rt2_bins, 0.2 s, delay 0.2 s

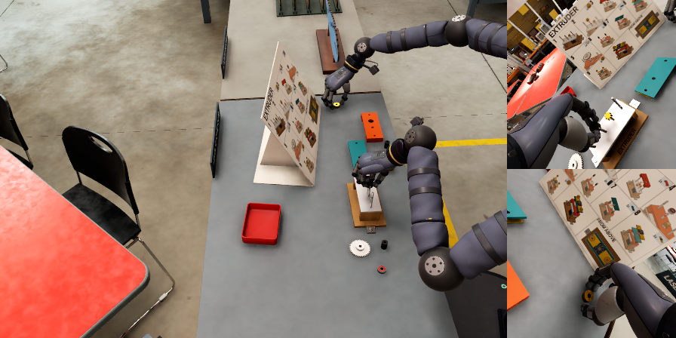R 624 -456 855, 0 0 -100, 82 58 0, 29, tips 15 25 124, 24 69 125, 6 69 125, -10 40 66, -21 39 59. L 473 21 954, 0 0 -100, -99 13 0, 13, tips 15 -32 124, 24 -61 125, 7 -60 125, -9 -40 60, -21 -40 54. Base. Camera 488 973 1923, 23 -68 -70, -96 -25 -7

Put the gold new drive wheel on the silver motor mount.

0 128 128 128 128 128 128 178 128 128 128 128 128 128 128 128 128 128 128 128 128 128 128 153 138 137 128 127 134 255 128 128 128 128 128 128 128 128 128 128 128 128 128 128 128 128 128 128
